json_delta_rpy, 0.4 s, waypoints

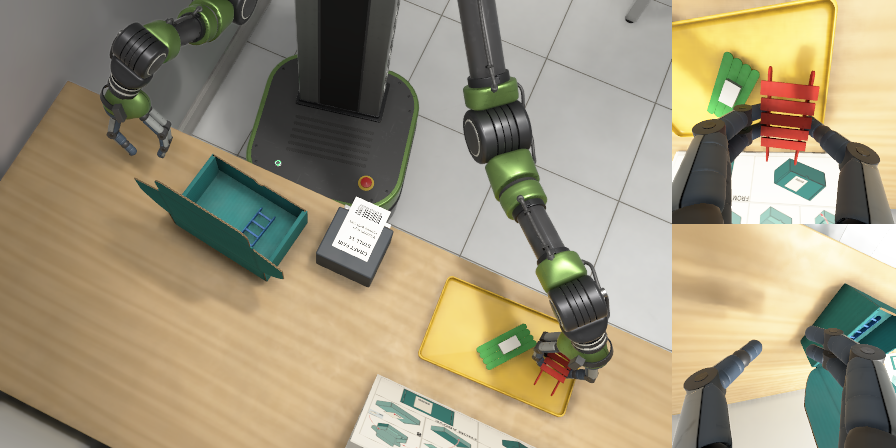R 458 -288 93, 37 28 -89, -19 96 22, 48, tips 0 -33 145, 12 31 146, -12 32 147. L 688 581 72, 14 -11 -98, 36 93 -6, 34, tips 0 28 145, 12 -23 146, -12 -24 146. Base. Camera 994 202 1489, -32 -6 -95, -23 97 2

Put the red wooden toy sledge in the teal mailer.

{"right": {"position": {"x": -0.1, "y": -0.4, "z": -0.1}, "thumb": {"thumb_x": 0.0, "thumb_y": 0.4, "thumb_z": 0.0}, "index": {"index_x": 0.0, "index_y": 0.9, "index_z": 0.0}, "middle": {"middle_x": 0.0, "middle_y": 0.3, "middle_z": -0.1}}, "left": {"position": {"x": -34.1, "y": -153.4, "z": 21.5}, "rotation": {"roll": 0.2, "pitch": -0.5, "yaw": 0.0}, "grip": 0.15, "thumb": {"thumb_x": 0.0, "thumb_y": -10.0, "thumb_z": -2.5}, "index": {"index_x": 0.0, "index_y": 9.5, "index_z": -3.0}, "middle": {"middle_x": 0.0, "middle_y": 7.5, "middle_z": -2.0}}}
